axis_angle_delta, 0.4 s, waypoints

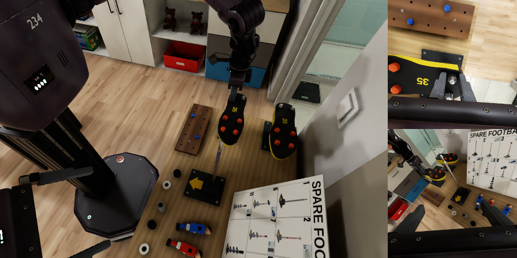R 370 -241 334, 53 64 -56, 56 -76 -33, 110. L 558 276 149, 0 0 -100, -3 100 0, 24. Base. Camera 551 -282 669, -15 57 -81, 97 25 0

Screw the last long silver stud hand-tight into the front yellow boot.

right position: 0.0 0.0 0.0; rotation: -0.96 0.18 0.22 0.1
left position: 0.0 0.0 0.0; rotation: -0.01 0.03 -1.00 1.9; gripper: 0.9
base: 0.0 0.0 0.0
